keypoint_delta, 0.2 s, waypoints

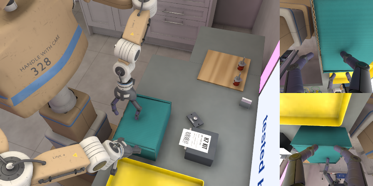R -110 877 398, 18 84 51, -95 0 32, 43, tips 0 -31 146, 0 28 146. L -123 880 542, -7 95 -29, 95 -3 -31, 74, tips 0 47 146, 0 -44 147. Base. Camera 985, -6 80 60, 100 7 0

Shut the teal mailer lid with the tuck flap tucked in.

R499502502503501498494501501t500505500i500503501 L499505500478502507510497498t500488500i500500500 B500500500
